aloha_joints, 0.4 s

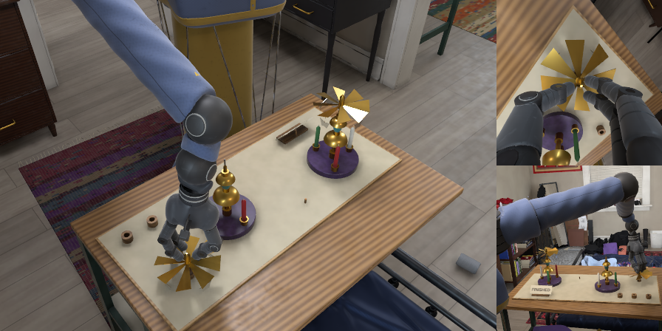R joints 102 28 -129 68 -68 17 -109, 932 -360 894, -2 -13 -99, -50 -86 12, 15, tips 0 -19 175, 15 19 177, -15 18 177. Torso joints 722. Base. Camera 1609 -455 1800, -68 24 -69, 33 95 0
[1.775, 0.490, -2.248, 1.195, -1.186, 0.291, -1.911, 0.10, 0.000, -0.019, 0.175, 0.015, 0.019, 0.177, -0.015, 0.018, 0.177, 0.722, 0.000, 0.000, 0.000]

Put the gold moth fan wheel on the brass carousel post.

[1.772, 0.491, -2.247, 1.197, -1.182, 0.286, -1.909, 0.09, 0.000, -0.018, 0.176, 0.015, 0.017, 0.178, -0.015, 0.017, 0.178, 0.722, 0.000, 0.000, 0.000]
